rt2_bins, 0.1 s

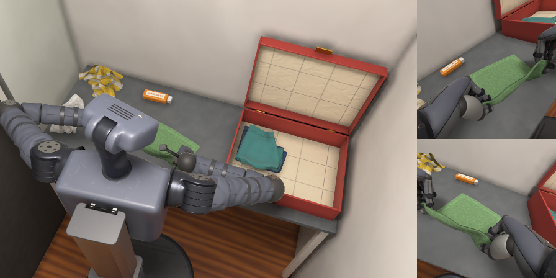R 362 -86 68, -5 35 -93, 98 -15 -10, 0, tips 15 37 125, 21 51 126, 8 48 126, -12 47 122, -28 49 109. L 411 97 68, -23 -27 -93, -90 41 11, 0, tips 16 -38 125, 23 -50 126, 4 -48 126, -12 -47 122, -28 -49 109. Base. Camera -425 -290 1484, 55 6 -83, 20 -98 7

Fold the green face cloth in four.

0 134 127 130 125 131 128 255 128 128 128 128 128 128 128 128 128 128 128 128 128 128 128 134 126 131 132 129 126 255 128 128 128 128 128 128 128 128 128 128 128 128 128 128 128 128 128 128
